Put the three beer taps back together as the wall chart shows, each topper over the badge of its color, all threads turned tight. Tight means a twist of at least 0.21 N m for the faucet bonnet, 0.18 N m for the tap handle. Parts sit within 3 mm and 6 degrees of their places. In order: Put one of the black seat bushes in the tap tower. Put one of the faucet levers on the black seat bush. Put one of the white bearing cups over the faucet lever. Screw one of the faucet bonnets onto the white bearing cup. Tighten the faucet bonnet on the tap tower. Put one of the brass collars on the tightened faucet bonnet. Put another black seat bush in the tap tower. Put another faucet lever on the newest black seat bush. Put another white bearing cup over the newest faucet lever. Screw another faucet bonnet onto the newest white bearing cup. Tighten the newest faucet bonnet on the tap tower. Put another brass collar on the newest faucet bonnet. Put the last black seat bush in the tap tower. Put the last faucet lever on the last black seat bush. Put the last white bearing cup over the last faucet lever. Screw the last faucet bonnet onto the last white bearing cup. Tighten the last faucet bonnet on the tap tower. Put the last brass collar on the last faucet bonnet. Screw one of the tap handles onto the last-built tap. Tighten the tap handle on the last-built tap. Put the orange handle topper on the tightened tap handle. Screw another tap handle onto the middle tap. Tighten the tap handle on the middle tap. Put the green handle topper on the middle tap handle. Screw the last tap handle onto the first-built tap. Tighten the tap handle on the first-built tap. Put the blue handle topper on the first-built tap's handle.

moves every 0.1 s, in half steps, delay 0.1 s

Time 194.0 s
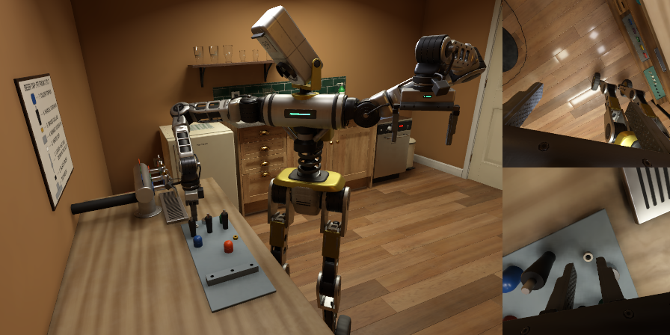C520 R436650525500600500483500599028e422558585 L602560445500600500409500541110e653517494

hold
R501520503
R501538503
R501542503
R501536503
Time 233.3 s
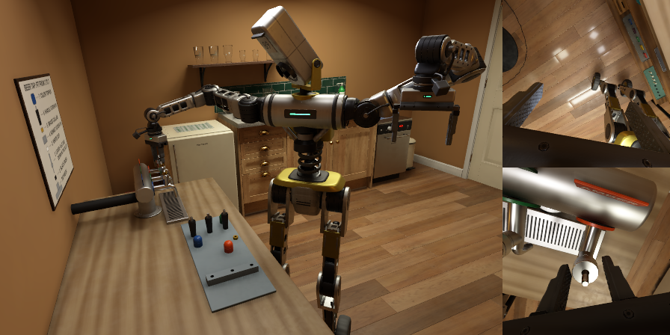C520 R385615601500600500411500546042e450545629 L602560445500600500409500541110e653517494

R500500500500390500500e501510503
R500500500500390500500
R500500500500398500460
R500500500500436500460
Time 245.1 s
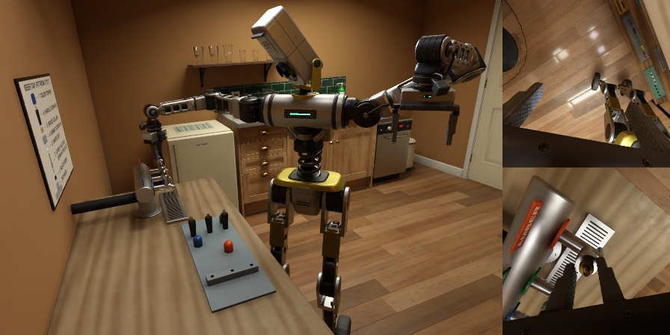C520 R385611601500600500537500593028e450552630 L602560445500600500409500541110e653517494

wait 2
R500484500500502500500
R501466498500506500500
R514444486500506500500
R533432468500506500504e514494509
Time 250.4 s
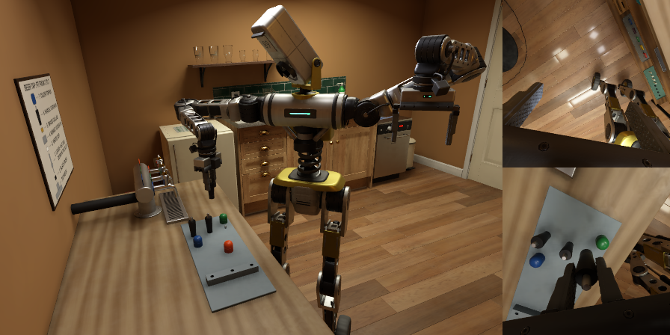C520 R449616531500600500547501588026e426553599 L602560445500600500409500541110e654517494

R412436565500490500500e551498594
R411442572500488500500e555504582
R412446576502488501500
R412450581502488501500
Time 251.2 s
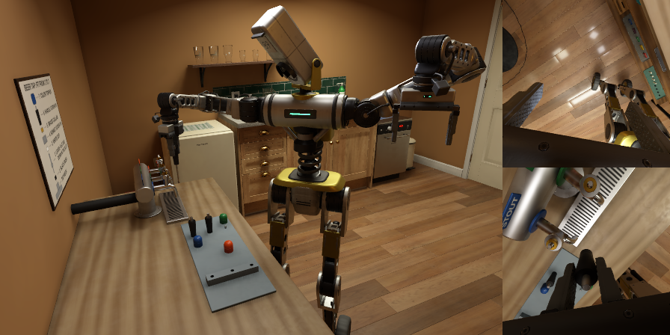C520 R411593565501600500532500595026e446552626 L602560445500600500409500541110e653517494

R420466594501488503500e526450516
R421468597501488503500e516464508
R425472598502488501500e508466501
R433482595502488501500e506476500
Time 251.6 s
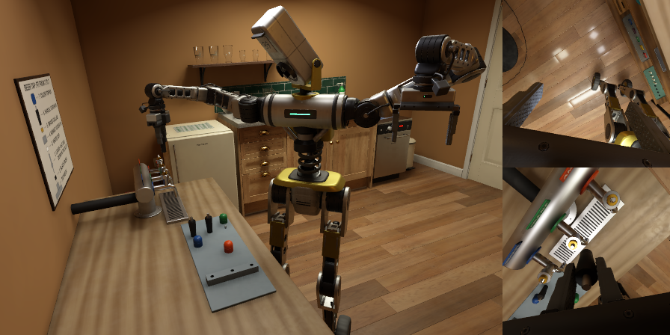C520 R394586587501600499523500597026e450543629 L602560445500600500409500541110e653517494

R445490584501488503500
R463502559501488503500
R479512533502488501500
R491510514
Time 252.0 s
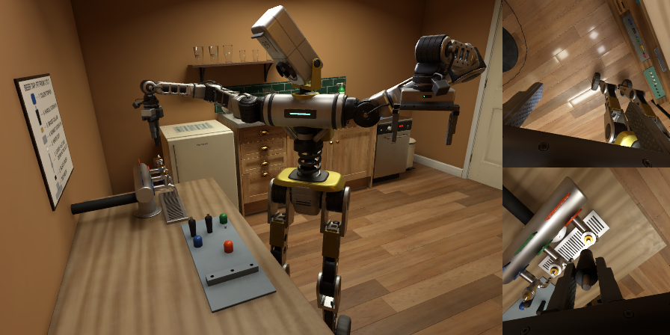C520 R385585600500600499514501599026e450542629 L602560445500600500409500541110e653517494

R497504503
hold
hold
R499516497
R499530497
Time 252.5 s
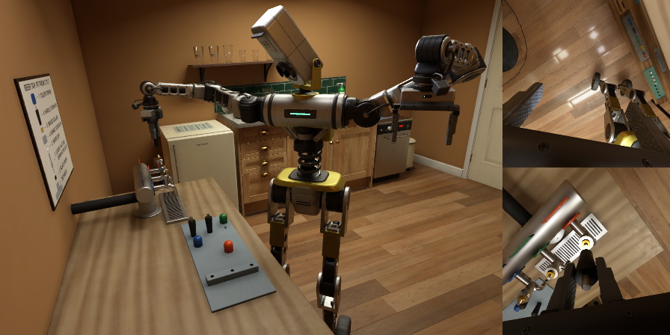C520 R385586601500600500514500599026e450542629 L602560445500600500409500541110e653517494

R498540499
R500542500
R500536500
R500528500
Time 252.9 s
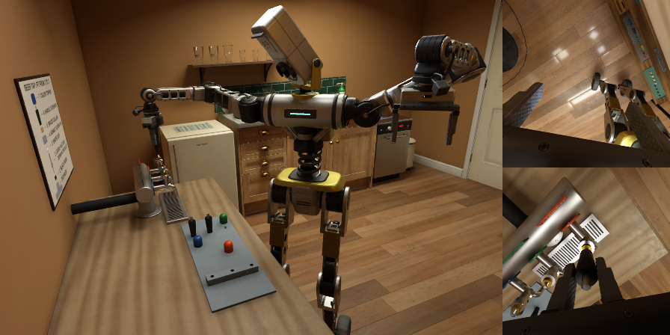C520 R384595601500600500513500599026e451544629 L602560445500600500409500541110e653517494

R500516500
hold
hold
hold
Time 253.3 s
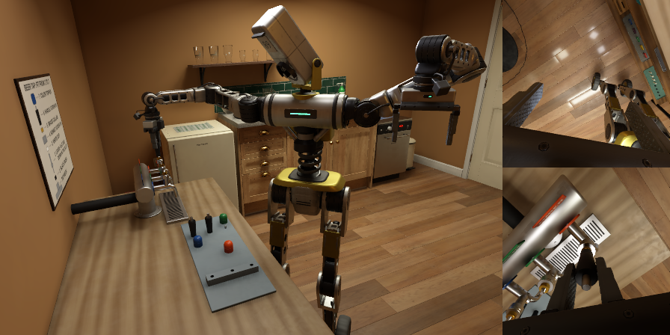C520 R385597601500600500514500599026e451544629 L602560445500600500409500541110e653517494

R500504500500548500500e500502500
R500504500500598500500
R500504500500616500500
R498504499500618500500e500498500
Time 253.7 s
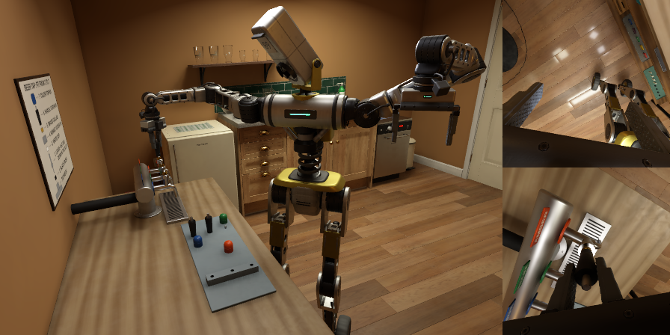C520 R385597601500600500566500576026e451543629 L602560445500600500409500541110e653517494

R498504499500620500500
R498504499500620500500
R498504499500618500500
R498504499500618500500e499494497
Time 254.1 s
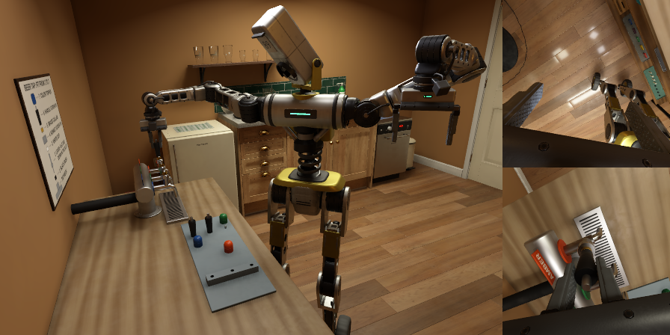C520 R385597601500600500600500496026e451541629 L602560445500600500409500541110e653517494

R498504499500620500500
R498504499500620500500e499492497
R498502499500618500500
R498502499500618500500e499492497
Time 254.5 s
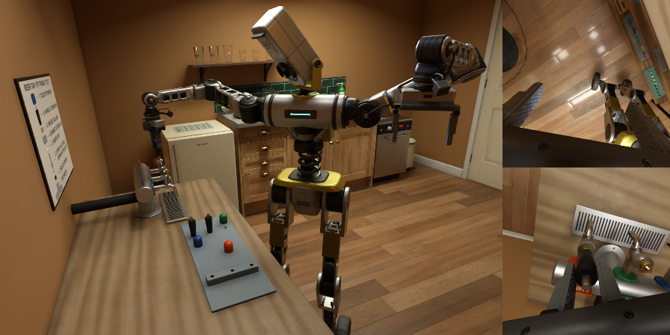C520 R385598601500600500560500420026e451539628 L602560445500600500409500541110e653517494

R496502499500620500500
R496502499500620500500
R496502499499618502500e501490498
R496502499499618502500
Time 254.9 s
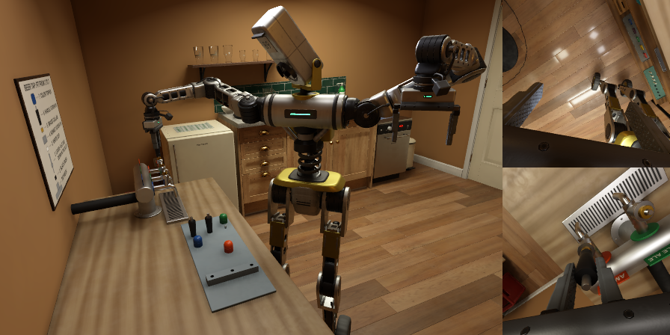C520 R385598601500600500475500403026e451537628 L602560445500600500409500541110e653517494

R496502500500620500500
R497502501500620500500e500488496
R497502501499618502500
R497502501500618500500
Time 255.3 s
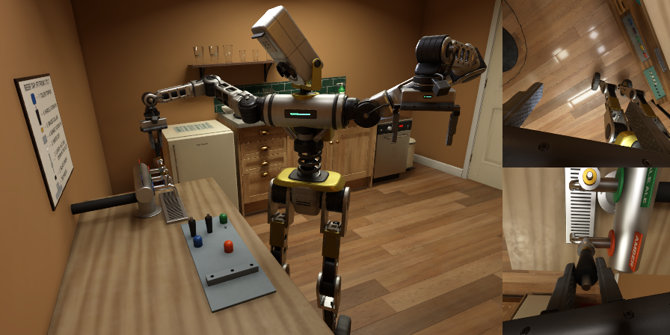C520 R385598601500600500414500449026e451534627 L602560445500600500409500541110e653517494

R497502501500620500500e498484493
R497502501500620500500
R497502501500618500500e500486494
R497502501500610500500
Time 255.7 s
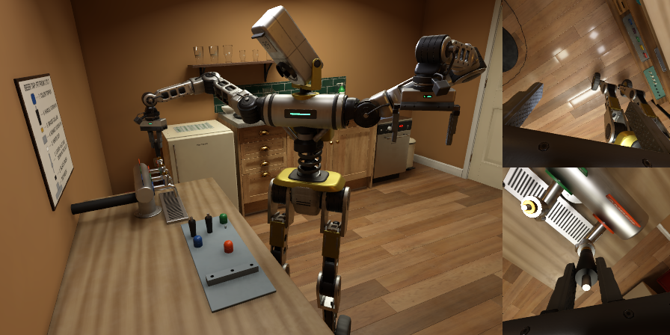C520 R385598600500600500411500545026e451530625 L602560445500600500409500541110e653517494

R497502501500570500500
R497502501500526500500
hold
hold
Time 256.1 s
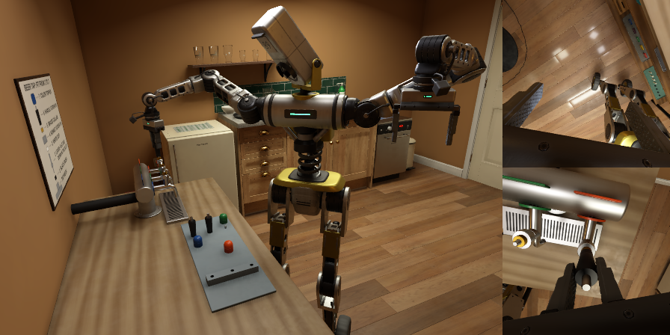C520 R385598600500600500429500570026e451528624 L602560445500600500409500541110e653517494

R500500500
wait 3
R500500500500500500510
R500500500500500500508
hold
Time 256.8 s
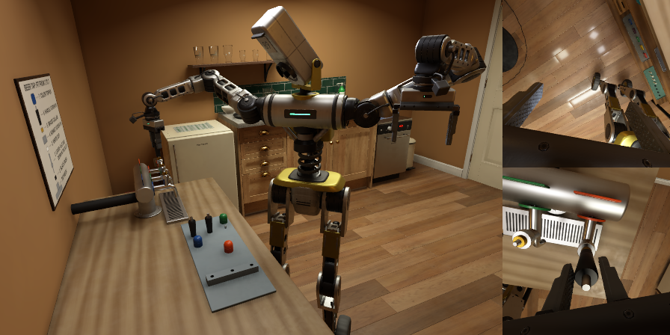C520 R385598601500600500429500570036e451528625 L602560445500600500409500541110e653517494

hold
R500500500500496500500
R498502499500460500500
R498502499500414500500
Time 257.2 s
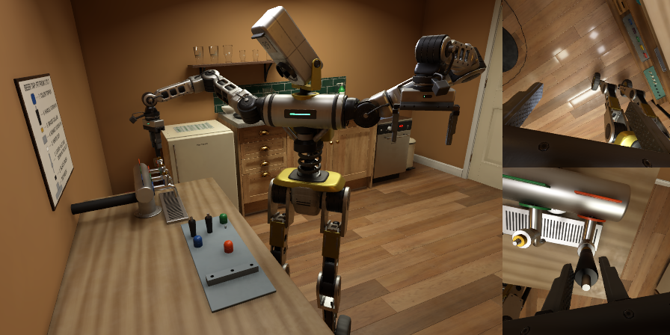C520 R384598600500600500421500561034e451529625 L602560445500600500409500541110e653517494

R500500500500390500500e501520509
R499500502500384500500
R500500500500382500500
R500500500499382502500e501518509
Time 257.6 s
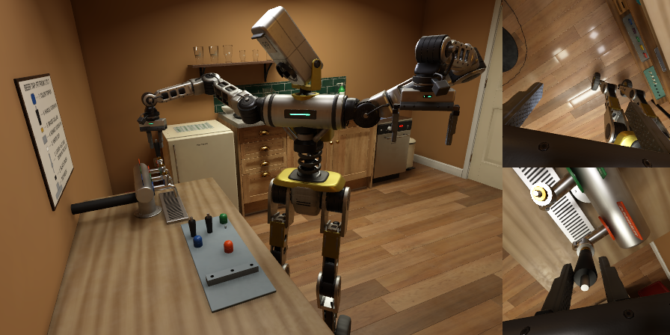C520 R384598601500600500402500479034e451532626 L602560445500600500409500541110e653517494

R500502500500382500500
R500502500500382500500
R500500500500382500500e500516504
R500498500500382500500
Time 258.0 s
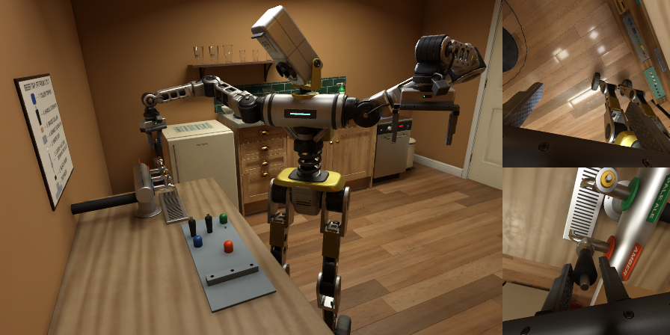C520 R384598601500600500455500411034e451536627 L602560445500600500409500541110e653517494

R500500500499384502500
R500500500499384502500e500512504
R500500500500382500500
R500500500500382500500e499516504
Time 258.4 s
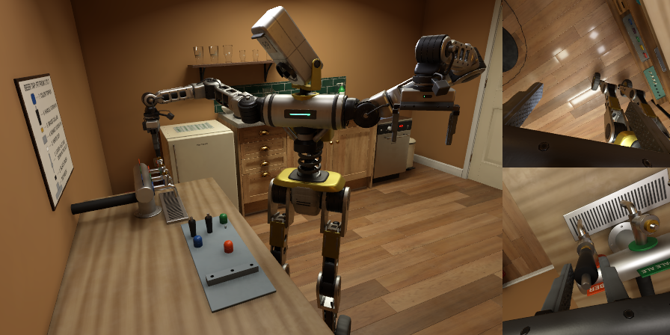C520 R384598600500600500541500409034e451539628 L602560445500600500409500541110e653517494

R500500500500382500500
R500500500500382500500
R500500500500384500500e499512502
R500500500500384500500
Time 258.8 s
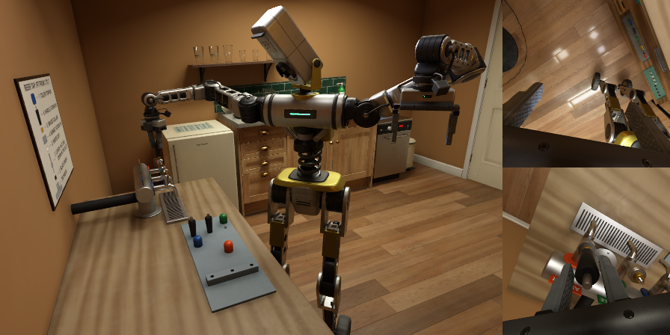C520 R384598601500600500594500465034e451540629 L602560445500600500409500541110e653517494

R500502500500382500500
R500502500500382500500e501512503
R500500500500382500500
R500498500500382500500
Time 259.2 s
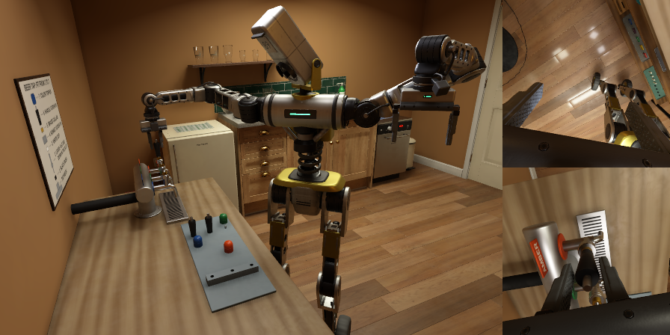C520 R384598601500600500580500560034e451543629 L602560445500600500409500541110e653517494

R500500500500382500500
R500500500500386500500e501512503
R500500500500424500500
R500500500500470500500
